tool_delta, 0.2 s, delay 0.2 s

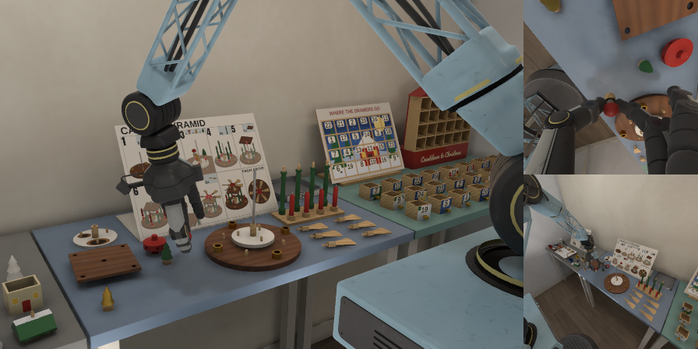R -146 434 921, 19 98 9, -11 -7 99, 11, tips 0 -19 175, 30 102 174, 0 15 177, -30 105 172. Camera 534, 1 30 95, 100 -3 0

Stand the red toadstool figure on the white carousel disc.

R430587505500499499489t500509497i500496501m500487494r500497501
